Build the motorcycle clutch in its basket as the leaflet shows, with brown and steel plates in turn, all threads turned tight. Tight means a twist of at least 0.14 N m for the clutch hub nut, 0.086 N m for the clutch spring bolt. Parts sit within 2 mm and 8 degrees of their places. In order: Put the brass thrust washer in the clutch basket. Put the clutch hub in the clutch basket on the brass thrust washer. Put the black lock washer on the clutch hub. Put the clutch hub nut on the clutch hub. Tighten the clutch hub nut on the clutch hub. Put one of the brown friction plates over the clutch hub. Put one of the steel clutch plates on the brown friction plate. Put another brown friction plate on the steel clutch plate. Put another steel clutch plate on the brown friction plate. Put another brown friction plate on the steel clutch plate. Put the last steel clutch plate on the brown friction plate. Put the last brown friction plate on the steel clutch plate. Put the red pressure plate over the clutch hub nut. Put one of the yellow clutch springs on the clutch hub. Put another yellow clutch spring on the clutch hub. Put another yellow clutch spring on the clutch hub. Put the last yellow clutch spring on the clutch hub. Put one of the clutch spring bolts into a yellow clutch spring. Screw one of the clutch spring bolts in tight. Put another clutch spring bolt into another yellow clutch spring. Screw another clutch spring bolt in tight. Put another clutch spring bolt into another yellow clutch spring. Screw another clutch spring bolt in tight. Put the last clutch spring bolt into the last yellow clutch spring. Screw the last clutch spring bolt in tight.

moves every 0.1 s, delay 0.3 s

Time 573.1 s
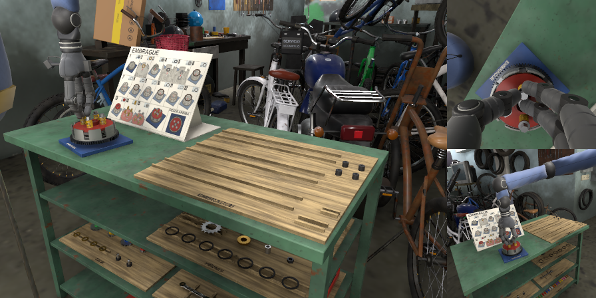C522 R389572510500600501515499599000t500488676i515509677m485508677e482469460

hold
Rt500504498i500499499m500498499e498498501
Rt500497499i500505500m500505500
R499502499t500492500i500509501m500510501
Rt500491500i500510501m500511501e498498501
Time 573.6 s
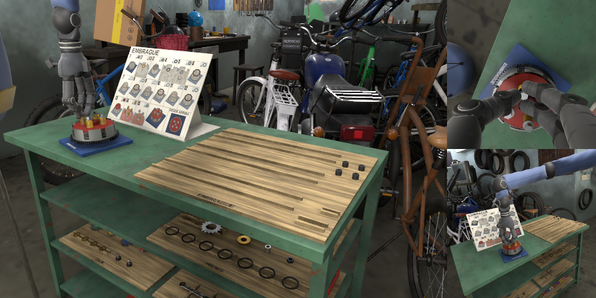C522 R389572510500600500520500598000t500488676i515509677m485508677e482469460

Rt500493501i500510502m500512502
Rt500497501i500505501m500511503
Ri500501500m500503501
Ri500499500
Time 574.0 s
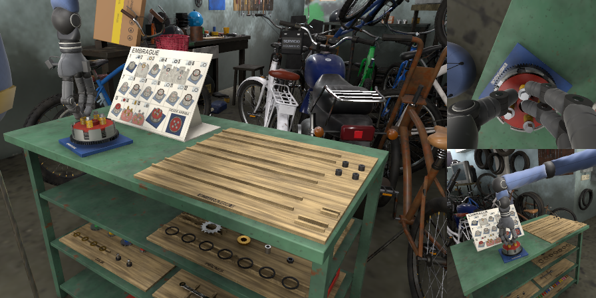C522 R389572510500600500520500598010t500482676i515516678m485512676e482467460

R499497499t500501500m500499500
R499494499500498500500e499494501
R500493499500484499500e499492501
R500494499500468499500
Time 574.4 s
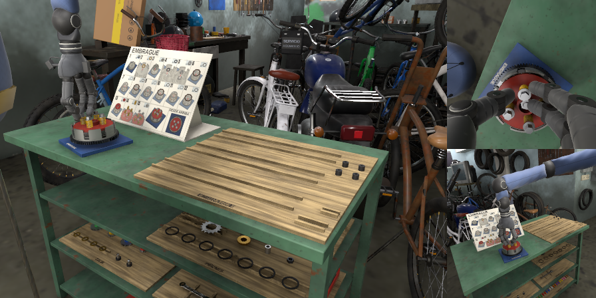C522 R389573510500600500520500598019t500479677i515520678m485520678e482467460

R500498499500457500500
R500498500500452500500
R501499500500450500500
R500499500500450500500e497485502
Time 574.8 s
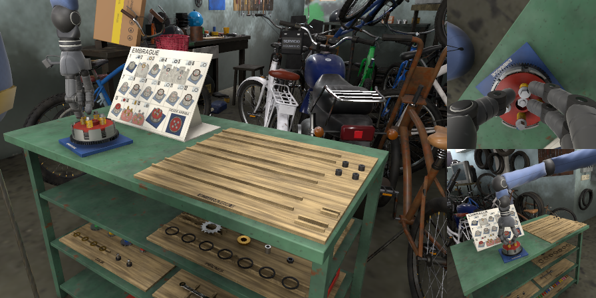C522 R390571510500600500490500599018t500479677i515519678m485519678e482464461

R500499501500450500500
R500498501500450499500
R500499500500449499500e494481502
R500498501500448500500
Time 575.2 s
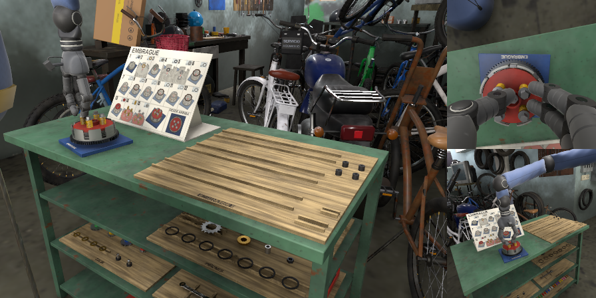C522 R390571510500600500427500568018t500479677i515519678m485519678e482458461

R500498501500448500500
R499498501500448500500
R498499501500448500500e491479502
R497499501500448500500
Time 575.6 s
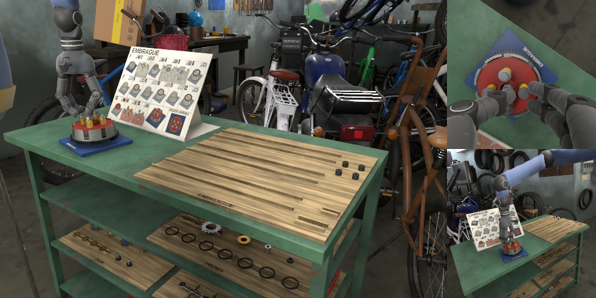C522 R391571511500600500400500500018t500479677i515519678m485519678e480450462

R497498501500448499500
R498499500500448499500
R498499500501447500500e489478500
R498499500500446500500
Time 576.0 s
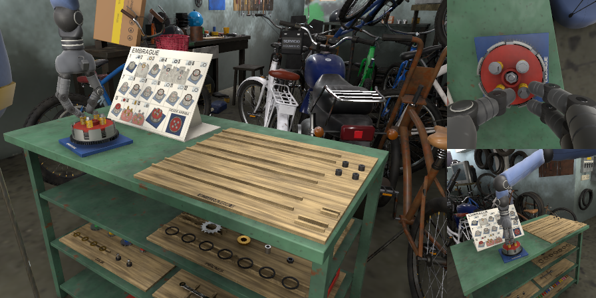C522 R390571512500600500427500431017t500479677i515519678m485519678e476441463

R497498500500445500500
R497497500500445500500
R497498498500446500500e483478499
R497498498500446500500
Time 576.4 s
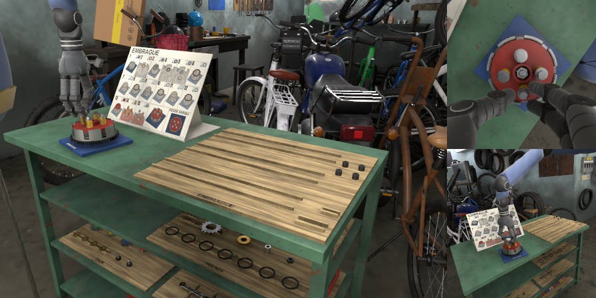C522 R390571512500600500496500400017t500479677i515519678m485519678e471432463

R497499498500445500500
R499499498500446500500e479477497
R499498498501445500500
R498498498501444500500
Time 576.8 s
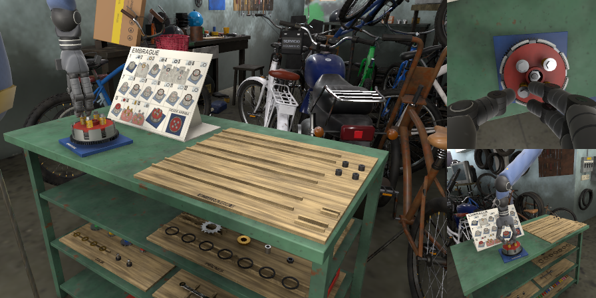C522 R389571512500600500569500427017t500479677i515519678m485519678e464421462

R498499497500443500500
R499500497500443499500
R500501497500442499500
R500502498500444500500
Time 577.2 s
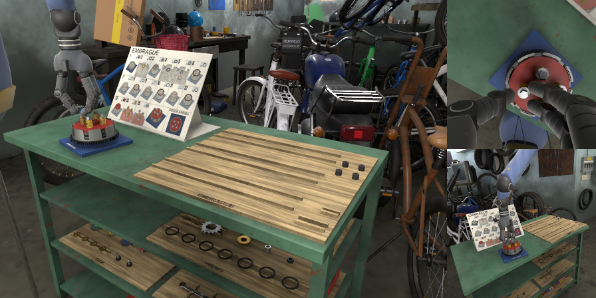C522 R388571511500600500600500499017t500479677i515519678m485519678e455411461

R501502499500446500500
R501503498500450500500e481494497
R500501498500466500500
hold
